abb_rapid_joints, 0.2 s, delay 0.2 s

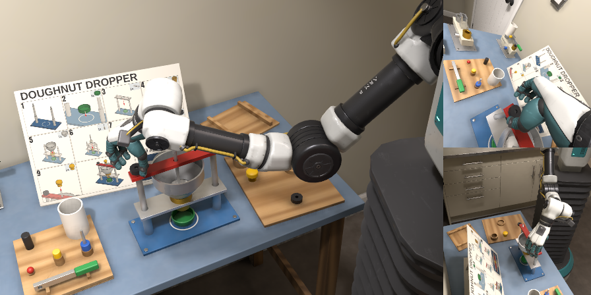R joints 37 -2 76 -22 -83 33, 611 -277 216, 0 0 -100, 82 -58 0, 47, tips 14 15 124, 21 76 125, 4 77 126, -13 77 122, -28 79 110. Torso joints 452. Base. Camera 447 650 1000, -3 -78 -63, -99 8 -5
MoveAbsJ [37.4,-1.5,76.1,-21.9,-82.5,32.6], vmax, fine, tool0;
g_MoveTo 46.9;
Set_thumb [14.3,14.7,124.5];
Set_index [20.8,76.4,125.5];
Set_middle [4.3,76.8,125.6];
Set_ring [-12.8,77.1,122.1];
Set_little [-27.9,78.7,109.6];
Set_torso [452.3];
Set_base [0.0,0.0,0.0];

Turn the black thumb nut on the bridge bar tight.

MoveAbsJ [42.8,1.2,66.3,-19.5,-78.1,33.4], vmax, fine, tool0;
g_MoveTo 38.3;
Set_thumb [15.4,23.5,123.7];
Set_middle [4.4,77.4,125.6];
Set_ring [-12.8,77.3,122.1];
Set_little [-27.9,78.8,109.5];
Set_base [0.1,-0.2,0.0];
